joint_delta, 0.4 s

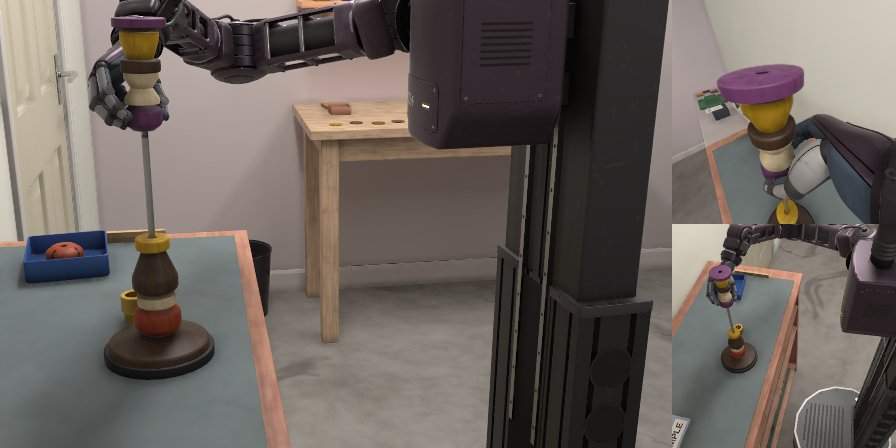R joints 71 40 -61 108 -90 55 -131, 475 28 1183, -34 63 -70, 88 48 1, 37, tips 12 12 104, 19 61 105, 6 62 105, -8 36 47, -18 35 43. Torso joints 770. Base. Camera 477 1033 1359, -22 -93 -30, -97 23 0

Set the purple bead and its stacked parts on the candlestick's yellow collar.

R491501497501494493496485t502518497i499491498m500492498r500500500l500500500 B500500500
